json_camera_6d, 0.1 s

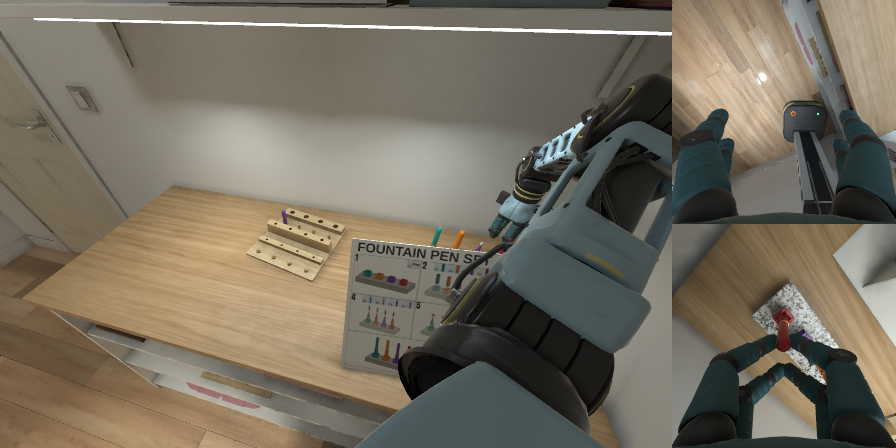R 451 37 703, 0 75 66, -80 40 -45, 7, tips 18 -12 130, 19 11 131, -19 5 130, -19 -4 130. L -477 166 254, 0 75 66, 70 -47 54, 112, tips 19 66 131, 19 -66 131, -19 -66 131, -19 66 131. Base. Head -46 41. Camera 634, 0 -75 -66
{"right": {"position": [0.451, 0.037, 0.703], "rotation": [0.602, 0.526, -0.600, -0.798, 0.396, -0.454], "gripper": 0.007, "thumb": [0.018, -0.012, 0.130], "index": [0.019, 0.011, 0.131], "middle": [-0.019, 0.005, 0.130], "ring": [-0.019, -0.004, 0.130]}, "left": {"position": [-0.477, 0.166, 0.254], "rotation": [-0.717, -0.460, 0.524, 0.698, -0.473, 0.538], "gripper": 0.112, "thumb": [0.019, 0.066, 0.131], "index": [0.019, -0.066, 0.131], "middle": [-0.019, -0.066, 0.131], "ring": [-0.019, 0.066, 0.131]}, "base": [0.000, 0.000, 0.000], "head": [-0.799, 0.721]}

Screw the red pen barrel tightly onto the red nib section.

{"right": {"position": [0.455, 0.036, 0.705], "rotation": [0.419, 0.597, -0.684, -0.908, 0.274, -0.317], "gripper": 0.000, "thumb": [0.018, 0.013, 0.115], "index": [0.019, -0.026, 0.104], "middle": [-0.019, -0.028, 0.103], "ring": [-0.019, 0.030, 0.103]}, "left": {"position": [-0.476, 0.166, 0.254], "rotation": [-0.717, -0.459, 0.525, 0.697, -0.474, 0.538], "gripper": 0.112, "thumb": [0.019, 0.066, 0.131], "index": [0.019, -0.066, 0.131], "middle": [-0.019, -0.066, 0.131], "ring": [-0.019, 0.066, 0.131]}, "base": [0.000, 0.000, 0.000], "head": [-0.797, 0.721]}
